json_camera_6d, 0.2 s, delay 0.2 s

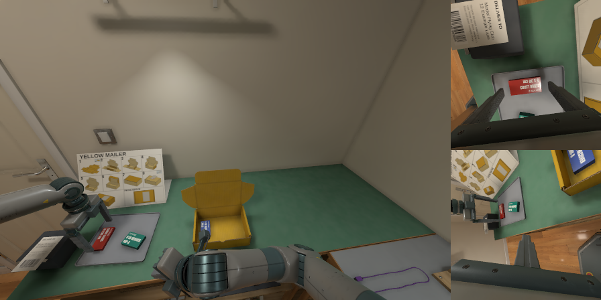R -210 378 463, -68 47 56, 65 74 17, 0. L -535 354 640, 0 86 52, -9 -51 85, 120. Base. Camera 685, 0 -86 -52
{"right": {"position": [-0.210, 0.378, 0.463], "rotation": [0.337, -0.482, 0.809, 0.649, 0.741, 0.172], "gripper": 0.000}, "left": {"position": [-0.535, 0.354, 0.640], "rotation": [-0.996, 0.048, -0.074, -0.088, -0.514, 0.853], "gripper": 0.120}, "base": [0.000, 0.000, 0.000]}

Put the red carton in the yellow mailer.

{"right": {"position": [-0.210, 0.378, 0.463], "rotation": [0.337, -0.482, 0.809, 0.649, 0.741, 0.171], "gripper": 0.000}, "left": {"position": [-0.535, 0.381, 0.656], "rotation": [-0.997, 0.043, -0.066, -0.079, -0.515, 0.854], "gripper": 0.120}, "base": [0.000, 0.000, 0.000]}
